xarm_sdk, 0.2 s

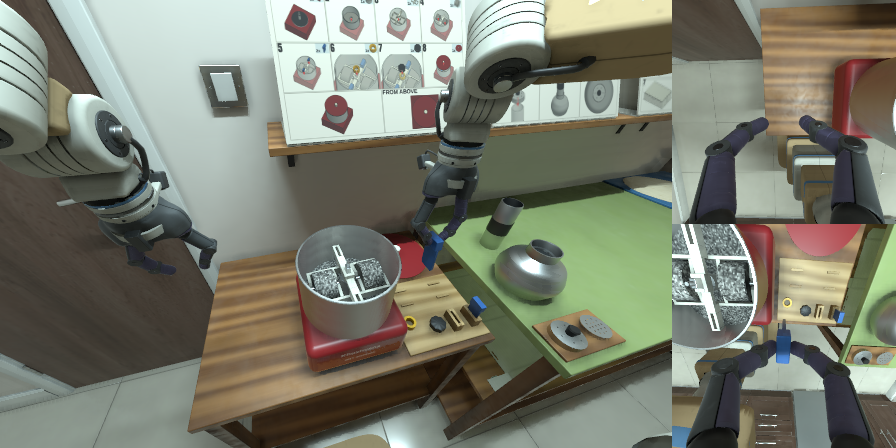R 376 -283 331, -7 -1 -100, 3 -100 1, 10, tips 0 -15 146, 0 12 146. L 420 163 325, 24 2 -97, 3 -100 -2, 35, tips 0 26 146, 0 -26 147. Base. Head -14 38. Camera 111 -22 615, 76 -19 -62, -24 -97 0
right.set_servo_cartesian([376.3, -282.9, 331.1, 179.6, 3.8, 1.6])
right.set_gripper_position(70)
right.move_thumb(0.0, -14.6, 145.6)
right.move_index(0.0, 12.4, 145.9)
left.set_servo_cartesian([420.3, 162.9, 325.3, -178.9, -13.8, 1.2])
left.set_gripper_position(239)
left.move_thumb(0.0, 26.1, 146.3)
left.move_index(0.0, -26.0, 146.6)
base.move(0.0, 0.0, 0.0)
head.move(-14.0, 38.0)

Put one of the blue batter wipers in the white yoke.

right.set_servo_cartesian([373.1, -230.8, 347.9, 179.4, 4.9, 2.1])
right.set_gripper_position(0)
right.move_thumb(0.0, -2.1, 140.5)
right.move_index(0.0, -5.6, 137.9)
left.set_servo_cartesian([420.3, 162.9, 325.6, -178.9, -13.8, 1.2])
left.set_gripper_position(242)
left.move_index(0.0, -26.4, 146.7)
